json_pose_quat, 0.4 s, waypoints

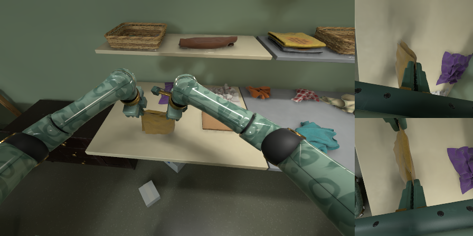R 564 90 987, 36 35 -87, 92 2 39, 3. L 559 210 990, 39 0 -92, 92 1 39, 4. Base. Head 6 46. Camera 135 8 1408, 69 7 -72, 10 -99 0
{"right": {"position": [0.564, 0.090, 0.987], "rotation": [0.015, 0.653, 0.713, 0.257], "gripper": 0.003}, "left": {"position": [0.559, 0.210, 0.990], "rotation": [0.142, 0.691, 0.695, 0.139], "gripper": 0.004}, "base": [0.000, 0.000, 0.000], "head": [0.101, 0.800]}

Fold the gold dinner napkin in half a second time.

{"right": {"position": [0.613, 0.091, 0.986], "rotation": [0.042, 0.642, 0.712, 0.283], "gripper": 0.005}, "left": {"position": [0.607, 0.211, 0.987], "rotation": [0.173, 0.684, 0.688, 0.168], "gripper": 0.002}}
